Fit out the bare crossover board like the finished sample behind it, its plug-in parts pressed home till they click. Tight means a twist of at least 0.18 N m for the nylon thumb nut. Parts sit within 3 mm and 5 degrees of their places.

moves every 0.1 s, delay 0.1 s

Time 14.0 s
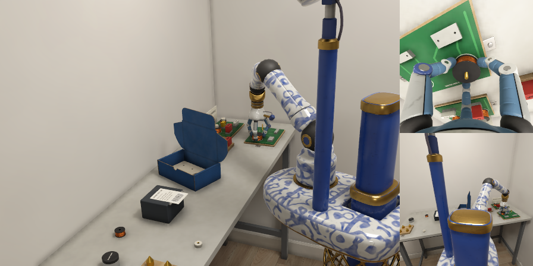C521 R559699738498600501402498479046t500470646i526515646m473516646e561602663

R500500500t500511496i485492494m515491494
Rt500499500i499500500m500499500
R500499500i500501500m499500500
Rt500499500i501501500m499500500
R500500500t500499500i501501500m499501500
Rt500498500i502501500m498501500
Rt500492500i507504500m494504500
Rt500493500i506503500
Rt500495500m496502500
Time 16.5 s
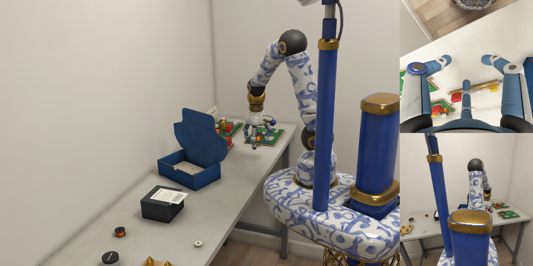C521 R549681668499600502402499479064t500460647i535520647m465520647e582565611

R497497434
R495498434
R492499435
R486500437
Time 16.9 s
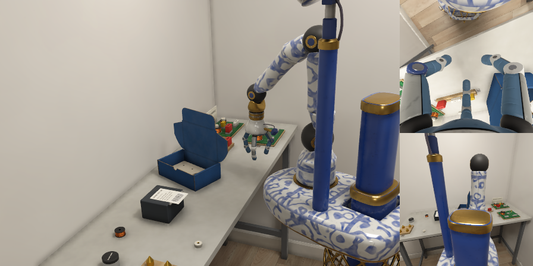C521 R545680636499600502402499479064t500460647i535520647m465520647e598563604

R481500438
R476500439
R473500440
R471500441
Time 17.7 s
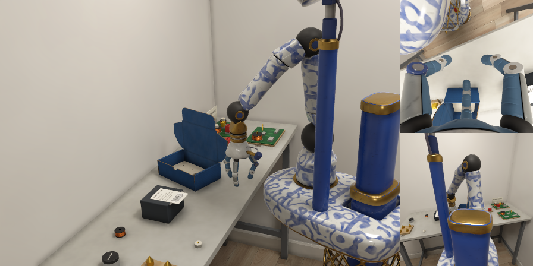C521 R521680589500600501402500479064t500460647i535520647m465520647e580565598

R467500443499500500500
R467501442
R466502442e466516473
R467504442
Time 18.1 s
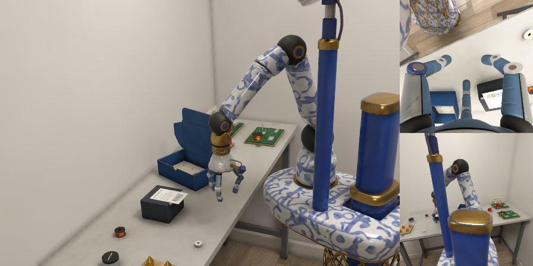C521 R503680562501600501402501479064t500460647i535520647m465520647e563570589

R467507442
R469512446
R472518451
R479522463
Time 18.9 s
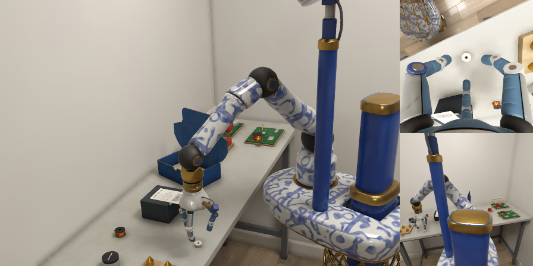C521 R485692534501600500402501479064t500460647i535520647m465520647e543587572

hold
R501509500t500503500i497498500m503498500
R502517500t500509500i493496500m508495500
R502520500t500512500i489494500m511493500
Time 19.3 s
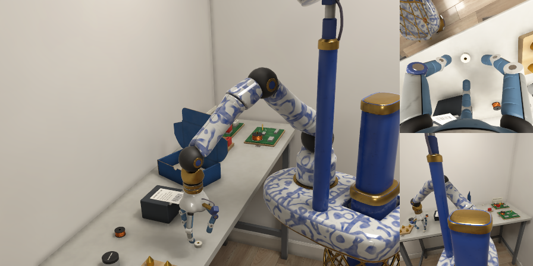C521 R486695534500600500402500479062t500461647i534520647m466520647e542589571

R501518500t500503499i497498499m503498499
R501514500t500506498i492495497m508495497
R501509500t500503500i497498500m503498500
R500504500t500503500i497498500m503498500
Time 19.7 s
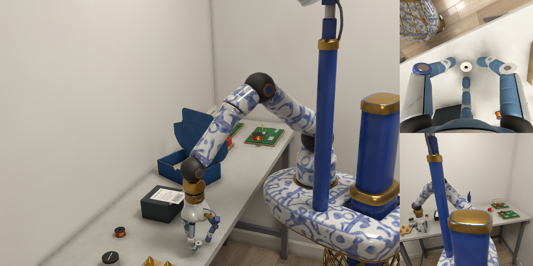C521 R486702534500600500402500479042t500470646i525515645m475514645e540591570

Rt500504499i495497499m505497499
Rt500499500i501501500m500501500
Rt500502499i497499499m503498499
Rt500500501i500500501m500500501
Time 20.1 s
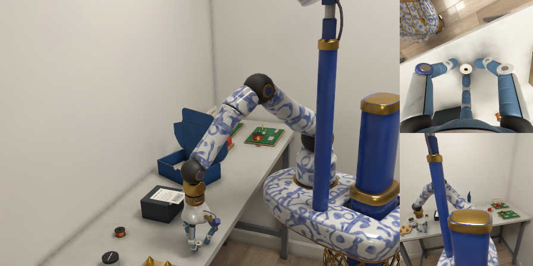C521 R486703534500600500402500479035t500474645i522513645m479512645e540591570

Rt500503501i498499501m502499501
Ri498499501m502499501
Rt500504501i497498501m503498501
Rt500505500i497498500m504498500
Rt500505500i496498500m504497500
Rt500506500i496497500m505497500
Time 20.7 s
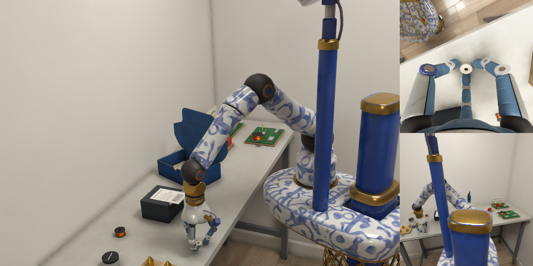C521 R486703534500600500402500479026t500479647i518511646m483510647e540591570

Rt500505500i496498500m504497500
Rt500501500i496497500m501500500
Rt500506497i493496496m508495496
Rt500512494i486492492m515491491
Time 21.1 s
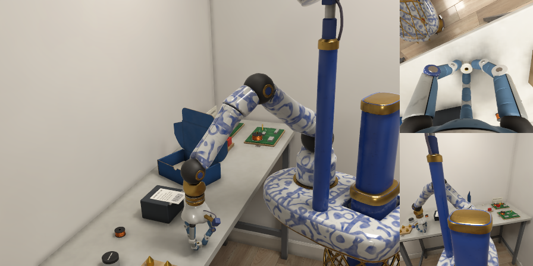C521 R486702534500600500402500479022t500481647i516510647m484509647e540591570

Rm516491491
R500498501
R500489503m514492492
R501478506500499501500
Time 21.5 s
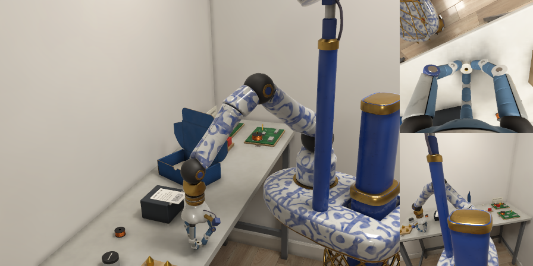C521 R486701534500600500402500479020t500482646i516509646m485509646e541590571

R502466517500497501500
R503457528500496500500
R503453536500496499500t500512494i486492492m515491492
R503452540500495499500t500514493i484491490m517490490
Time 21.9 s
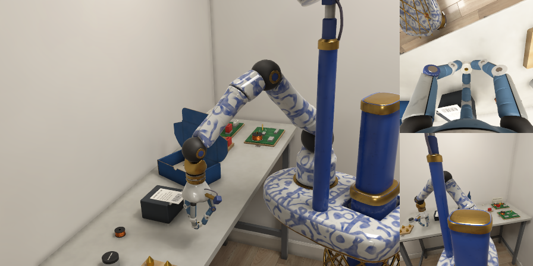C521 R488683545499600499403499474019t500482646i516509646m485509646e549580580

R504452543501494499500t500515493i482490490m519489489
R504453545501494499500t500516492i481489489m520488488
R504453545501494499500
R504454545501493499500
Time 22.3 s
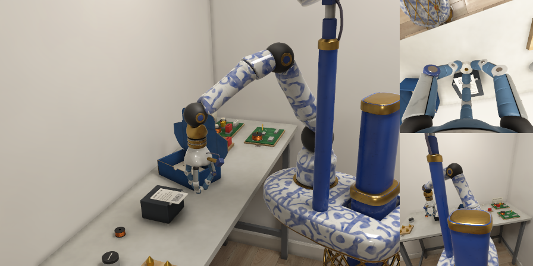C521 R491660567499600500407499464019t500483646i516509646m485508646e562571592

R504455546500493499500
R503455547500493500500
R504457549501492500500
R504460551501492499500
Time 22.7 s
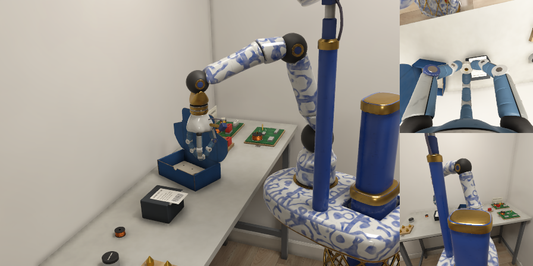C521 R493643585498600499411498455019t500483646i516509646m485508646e573566598

R504464553501492499500
R504468556501492499500
R505474559501492499500
R505481561501492500500
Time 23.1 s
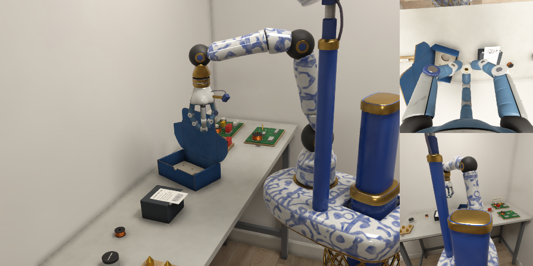C521 R497629609499600499417499444019t500483646i516509646m485508646e578565602

R506489563501492500500
R509496564501492500500
R512499564501492500500
R515500562501491500500
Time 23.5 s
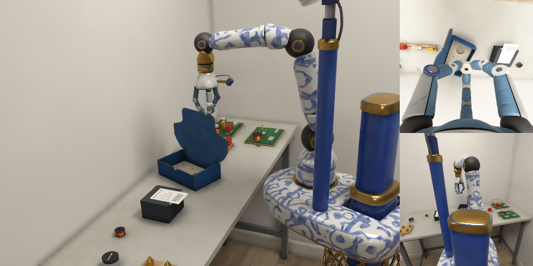C521 R502626636499600499425498434019t500483646i516509646m485508646e578565607

R519500561501491499500
R523500560501492499500
R527502558501492500500
R530505556501492500500
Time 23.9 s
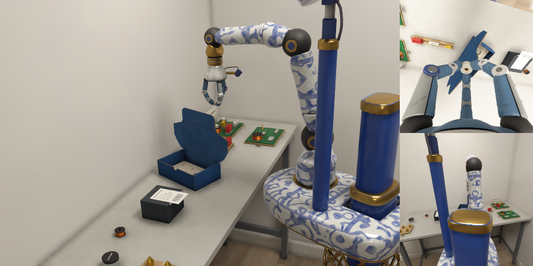C521 R513627662499600499434499425019t500483646i516509646m485508646e577566612

R530512554500492500500e494503512
R529518553500492500500
R528524551501492500500
R528529550501492500500
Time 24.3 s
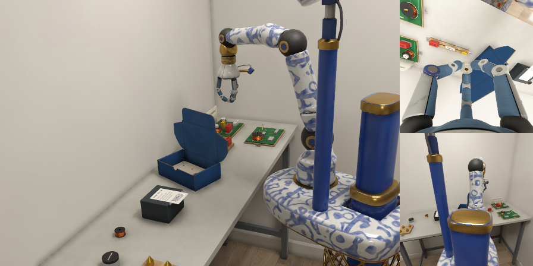C521 R529636688498600499445498416019t500483646i516509646m485508646e574568619

R526533548501492500500
R525535546501493499500
R524537545501493499500
R524539544501493500500
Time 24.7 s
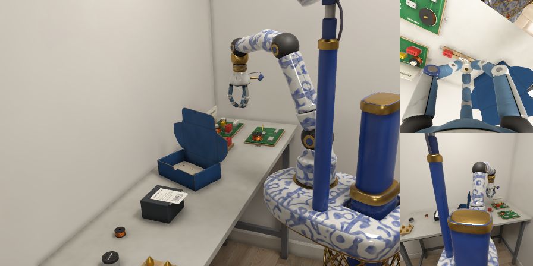C521 R539650705499600498454498411019t500483646i516509646m485508646e570573632

R523540544501493500500
R523541543501493500500
R522542542501494500500e494525535
R521543540501495500500
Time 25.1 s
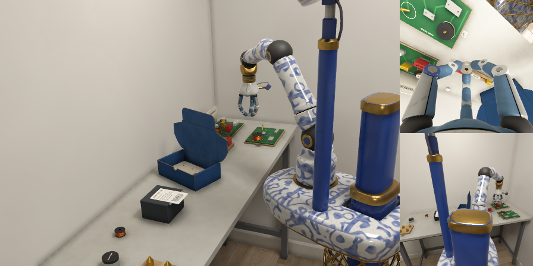C521 R551668724499600498463498407019t500483646i516509646m485508646e568583648

R519543537502495500500
R516542531502496501500
R509535519501497501500
R502525508501498500500
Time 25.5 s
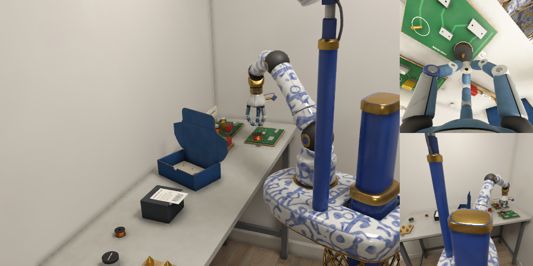C521 R559686737498600499469498405019t500483646i516509646m485508646e569595662

R499513502
Rt500511495i487493493m513491493
hold
hold
